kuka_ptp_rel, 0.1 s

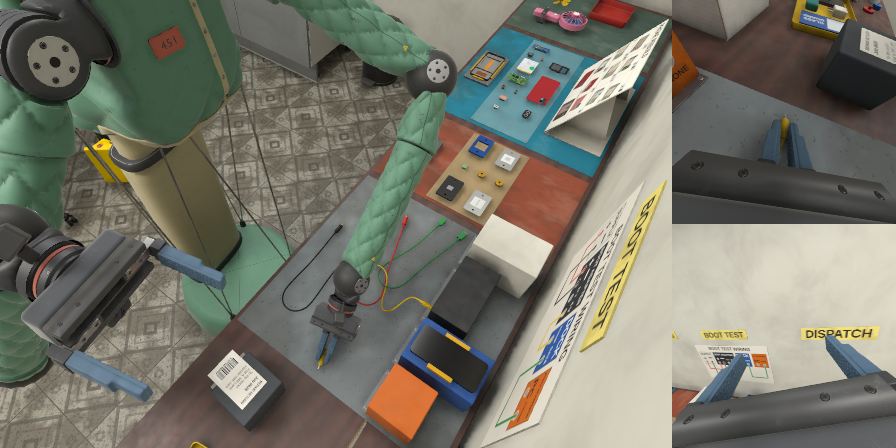R joints 11 42 28 140 -131 68 8, 624 -470 671, 99 15 -8, 16 -98 11, 110. L joints 70 10 -121 87 33 -8 -142, 632 -269 16, 8 -76 -64, -99 -11 0, 10. Torso joints 892. Base. Camera 827 -511 1058, -30 47 -83, 85 52 -1

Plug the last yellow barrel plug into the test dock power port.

L: PTP_REL {A1 0.27, A2 0.14, A3 0.05, A4 0.44, A5 0.03, A6 -0.20, A7 0.13}
L: GRIP(0.3)
